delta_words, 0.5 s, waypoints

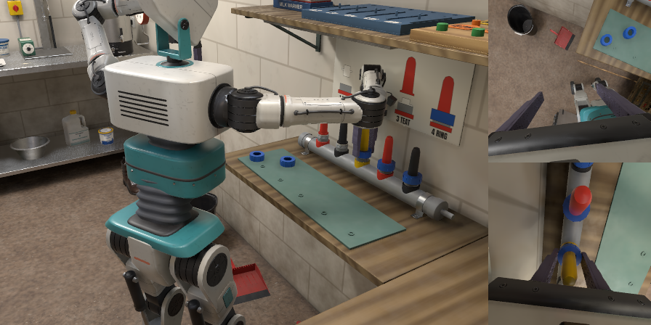R 393 613 1418, 0 100 0, -87 0 -49, 53. L -218 393 1567, 0 100 0, 85 0 -53, 128. Base. Camera 718, 0 42 91, 100 1 0

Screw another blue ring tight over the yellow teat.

R away 1 cw 7 open 11 L right 0 B500500500
